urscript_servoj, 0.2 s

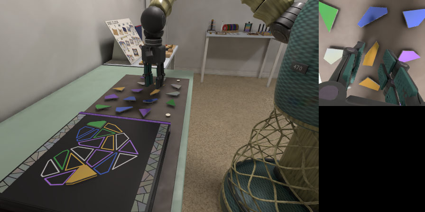R joints 133 35 37 116 -65 -56 2, 665 -181 845, 0 0 -100, 81 -58 0, 37. Torso joints 510. Camera 743 477 1110, -13 -86 -50, -99 15 0
servoj([2.3130, 0.6095, 0.6455, 2.0164, -1.1400, -0.9768, 0.0380])
rq_move(170)
set_torso([0.510])

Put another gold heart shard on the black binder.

servoj([2.2840, 0.5923, 0.6249, 2.0177, -1.1661, -0.9351, 0.0555])
